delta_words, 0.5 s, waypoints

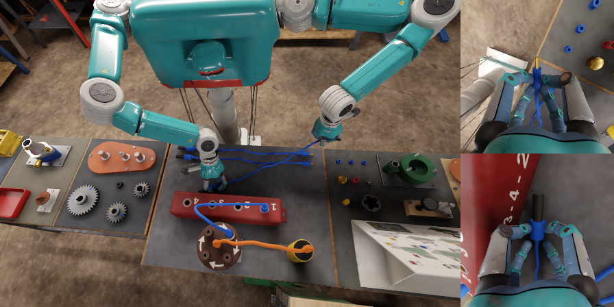R -122 766 265, 0 92 -38, 45 34 83, 30, tips 0 -21 123, 22 0 124, 0 22 123, -23 0 123. L 278 695 403, 14 99 5, 89 -11 -44, 11, tips 0 13 120, 14 0 121, 0 -12 121, -10 0 122. Base. Camera 1628, -7 89 46, 100 8 0

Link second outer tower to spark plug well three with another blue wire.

R down 4 tipaway 0 close 9t500500499i499500500m500491500r509500500 L right 0 close 11t500485490i474500483m500527480r528500479 B500500500
